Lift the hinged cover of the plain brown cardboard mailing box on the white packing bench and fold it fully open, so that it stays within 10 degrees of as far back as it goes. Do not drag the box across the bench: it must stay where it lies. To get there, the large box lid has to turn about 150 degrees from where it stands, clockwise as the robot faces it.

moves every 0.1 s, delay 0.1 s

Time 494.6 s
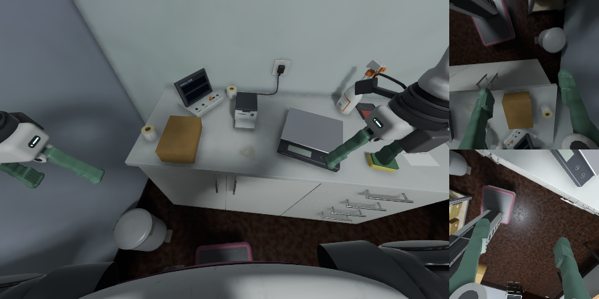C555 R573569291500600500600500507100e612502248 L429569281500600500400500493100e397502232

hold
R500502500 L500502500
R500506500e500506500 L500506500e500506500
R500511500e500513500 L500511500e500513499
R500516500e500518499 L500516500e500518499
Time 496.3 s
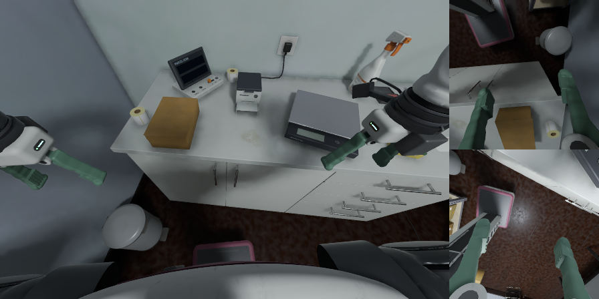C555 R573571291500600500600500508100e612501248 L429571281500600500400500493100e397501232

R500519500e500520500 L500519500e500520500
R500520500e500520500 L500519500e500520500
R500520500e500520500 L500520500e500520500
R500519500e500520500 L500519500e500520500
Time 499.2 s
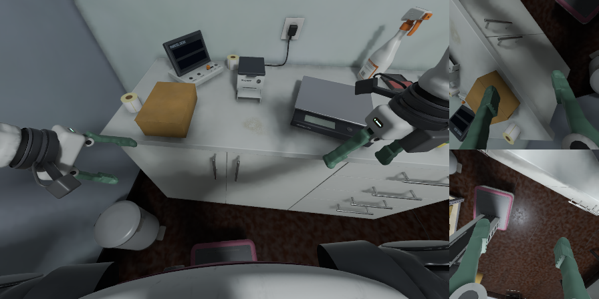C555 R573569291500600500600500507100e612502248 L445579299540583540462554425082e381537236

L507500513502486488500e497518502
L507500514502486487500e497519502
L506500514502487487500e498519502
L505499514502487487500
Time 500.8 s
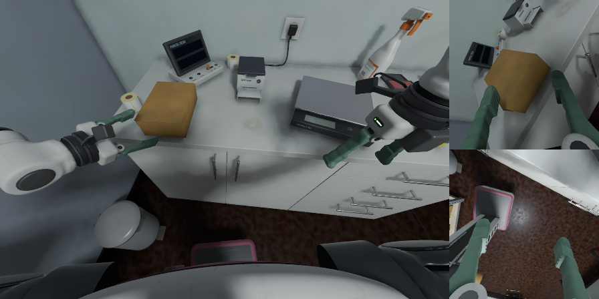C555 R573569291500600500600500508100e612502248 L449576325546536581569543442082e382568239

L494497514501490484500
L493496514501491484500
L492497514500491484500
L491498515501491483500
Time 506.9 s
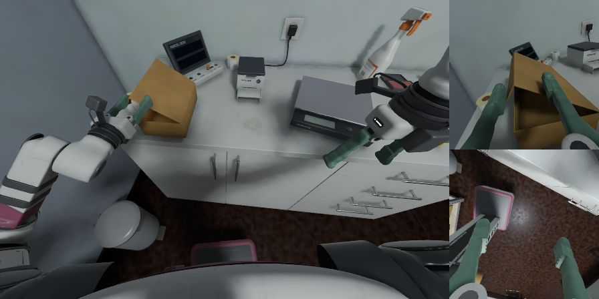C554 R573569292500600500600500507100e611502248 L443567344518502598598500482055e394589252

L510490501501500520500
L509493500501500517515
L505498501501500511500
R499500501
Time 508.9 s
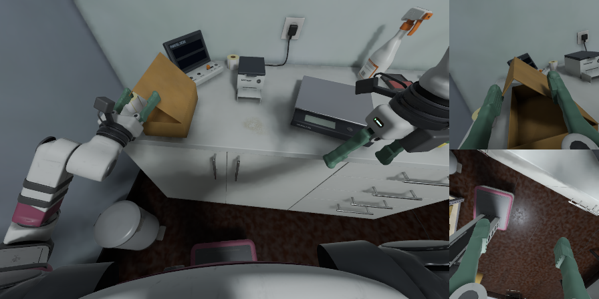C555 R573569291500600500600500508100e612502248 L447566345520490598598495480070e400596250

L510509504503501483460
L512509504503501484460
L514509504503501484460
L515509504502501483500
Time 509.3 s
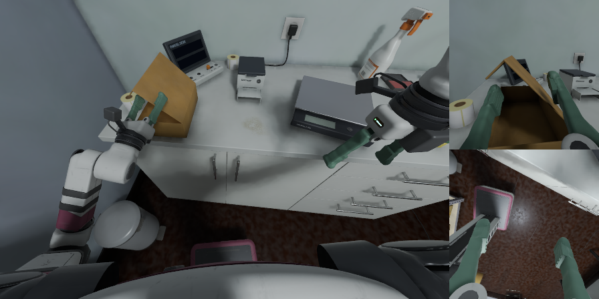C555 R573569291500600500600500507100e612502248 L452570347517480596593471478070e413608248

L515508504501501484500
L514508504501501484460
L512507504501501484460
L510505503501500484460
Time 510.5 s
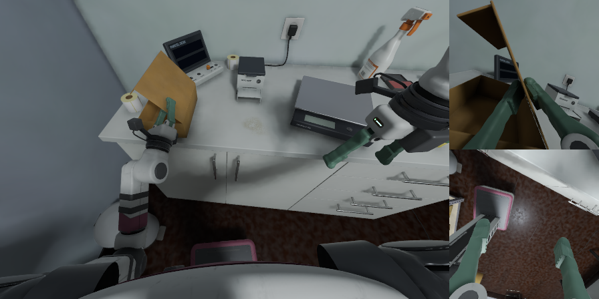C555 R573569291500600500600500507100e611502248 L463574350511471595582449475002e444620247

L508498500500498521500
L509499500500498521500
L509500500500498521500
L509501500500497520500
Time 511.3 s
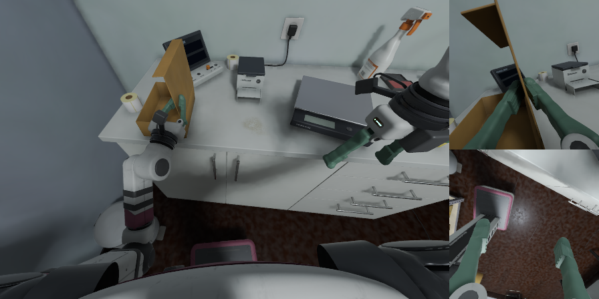C555 R573569291500600500600500508100e611502248 L472571349520478595598501480001e448619250

L509506501501501520500
L510507501501502520500
L509508501501502520500
L509508501500502519500
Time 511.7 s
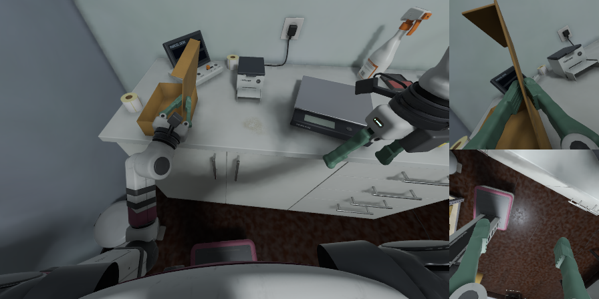C554 R572569291500600500600500508100e611502248 L477571349527483595592534480001e450619252

L508509501500502519500
L508510501500502519500
L508511501500502520500
L508512501499501520500
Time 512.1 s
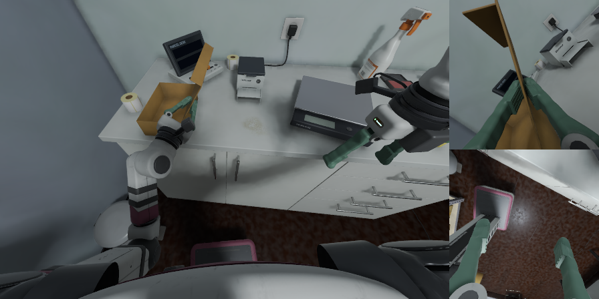C554 R573569292500600500600500508100e611502248 L481574348533490594578560479001e452619253

L508512501499501519500
L507513501499501519500
L506513501499500518500
L504511501499500515500
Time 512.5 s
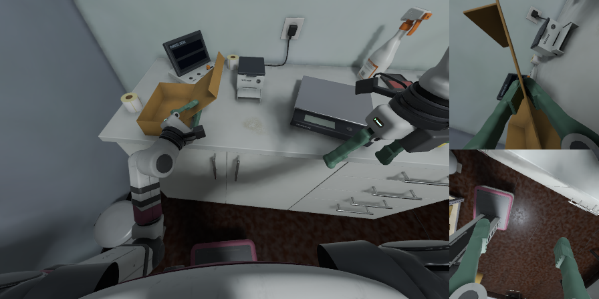C555 R573569291500600500600500507100e611502248 L484577348535498594557580481001e455619253

L503509502498500512500
L501506502498500507500
hold
hold
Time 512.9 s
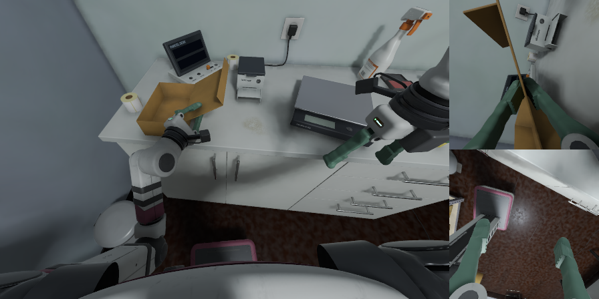C555 R573569291500600500600500507100e611502248 L485578348535502594547586481001e456618253

L499503501498500500510
L499503501498500500508
hold
hold
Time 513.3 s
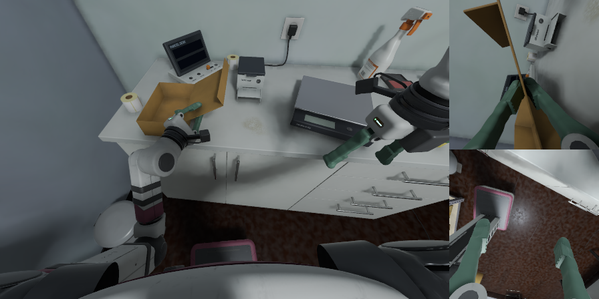C555 R573569291500600500600500507100e612502248 L485579348535503594547586479010e456618253

hold
hold
L500500497500500500540
L498500488501501500540
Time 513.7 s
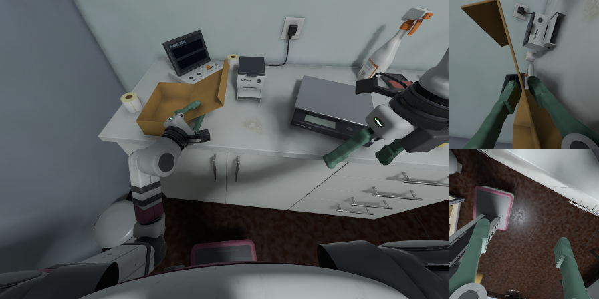C555 R573569291500600500600500507100e612502248 L485579348535503594547586479014e456618253

L495501479501501500540
L494502473500501500540
L493502469500502500540
L493503468501503501540
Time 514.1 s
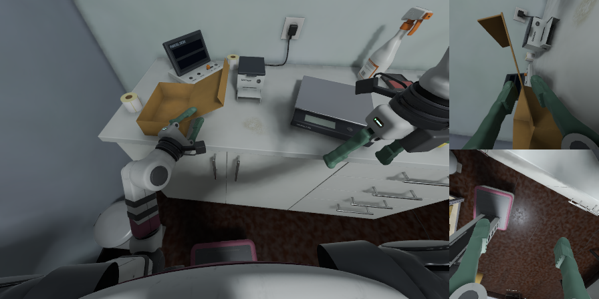C555 R573569291500600500600500508100e612502248 L483580338537503593547586479027e456620246

L493504470501503501540
L494503475501502500540
L496502480501501500540
L498501489500501500540
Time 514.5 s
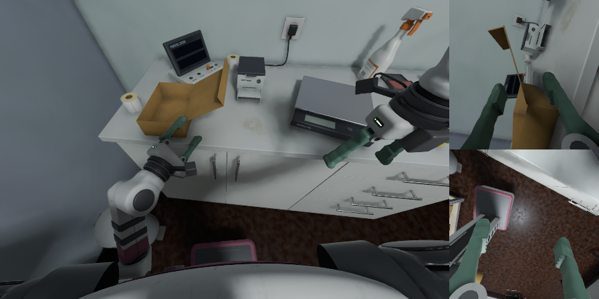C555 R573569291500600500600500507100e612502248 L480581325540502592546586479062e452621233

L500500497500500500533
L500500501500500500500
hold
hold
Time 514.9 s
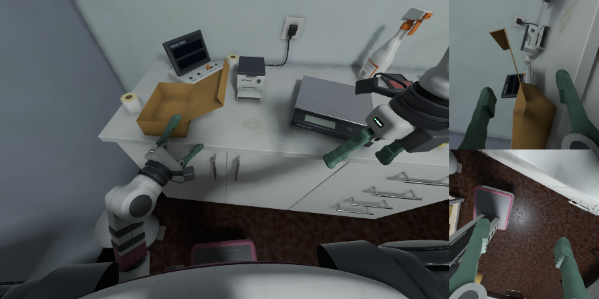C555 R573569291500600500600500507100e612502248 L480581324540502592545586478100e451621230

hold
hold
hold
hold
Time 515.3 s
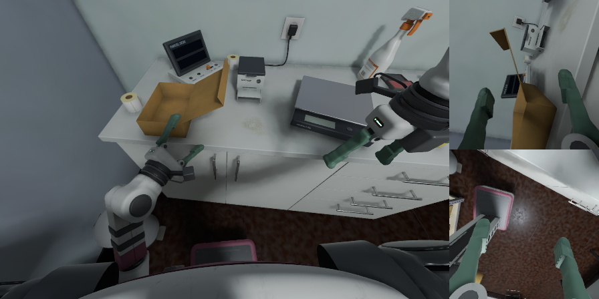C555 R573569291500600500600500507100e612502248 L480581324540502592545586478100e451621230

hold
hold
hold
hold
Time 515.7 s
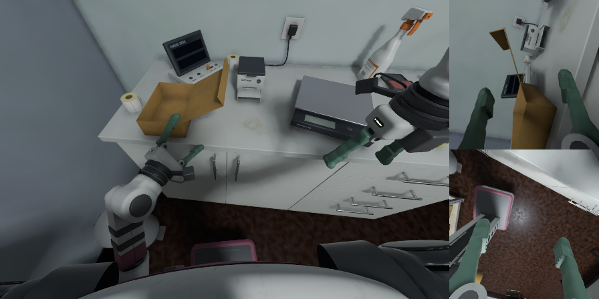C555 R573569291500600500600500507100e612502248 L480581324540502592545586478100e451621230

done
